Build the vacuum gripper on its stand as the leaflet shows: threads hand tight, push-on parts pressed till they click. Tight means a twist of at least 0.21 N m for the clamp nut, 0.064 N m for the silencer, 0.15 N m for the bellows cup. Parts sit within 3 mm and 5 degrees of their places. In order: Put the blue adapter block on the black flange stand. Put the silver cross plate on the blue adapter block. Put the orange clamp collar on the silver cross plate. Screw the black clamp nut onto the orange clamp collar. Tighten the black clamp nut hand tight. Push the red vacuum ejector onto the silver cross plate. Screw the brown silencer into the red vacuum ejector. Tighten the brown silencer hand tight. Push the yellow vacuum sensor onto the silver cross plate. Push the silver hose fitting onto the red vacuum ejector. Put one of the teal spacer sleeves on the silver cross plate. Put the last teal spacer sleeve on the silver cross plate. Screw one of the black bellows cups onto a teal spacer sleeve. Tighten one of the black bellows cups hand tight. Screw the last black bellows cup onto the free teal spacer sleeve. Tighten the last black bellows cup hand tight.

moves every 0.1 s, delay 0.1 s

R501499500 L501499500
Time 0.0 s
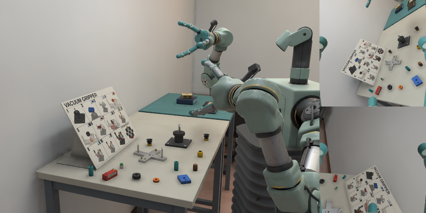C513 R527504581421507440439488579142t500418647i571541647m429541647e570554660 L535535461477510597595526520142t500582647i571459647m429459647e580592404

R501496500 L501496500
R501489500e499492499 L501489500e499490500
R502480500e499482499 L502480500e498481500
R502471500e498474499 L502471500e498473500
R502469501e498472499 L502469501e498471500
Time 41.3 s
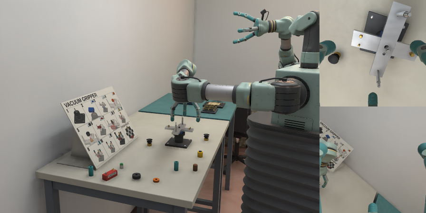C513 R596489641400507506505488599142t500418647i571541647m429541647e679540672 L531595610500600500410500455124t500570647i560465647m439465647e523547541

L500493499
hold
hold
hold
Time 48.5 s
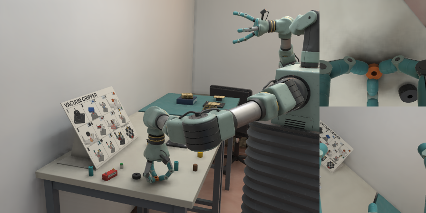C513 R595489640400507506505488599142t500418647i571541647m429541647e680540672 L496627508500600500439500421019t500519632i514492632m485491632e527560446

L522471540500503500500
L528472550500504500500
L531473555
L532474557500503500500
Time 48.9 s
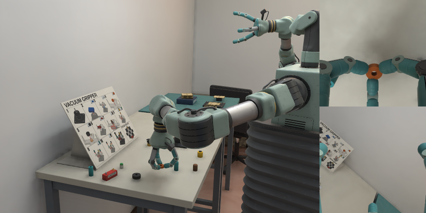C513 R595489640400507506505488599142t500418647i571541647m429541647e680540672 L502619519500600500436500423019t500519632i514492632m485491632e524560452

L532474558500503500500
L530474558500504500500
L527473559500504500500
L523473560500504500500
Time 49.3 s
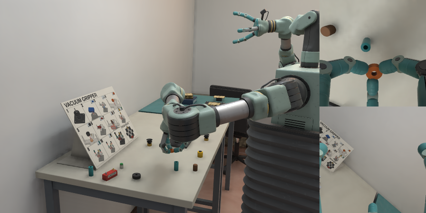C513 R595489641400507506505488599142t500418647i571541647m429541647e680540672 L512611538500600500433500425019t500519632i514492632m485491632e517561468

L521473561
L518473562500503500500
L515473563501503500500
L511474563501504500500
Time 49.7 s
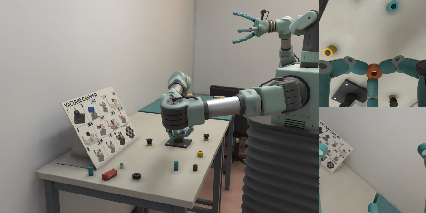C513 R595489641400507506505488599142t500418647i571541647m429541647e680540672 L519602558500600499431500428019t500519632i514492632m485491632e512558490

L508474564501504500500
L505475564
L504478565500503500500
L503485564501503500500
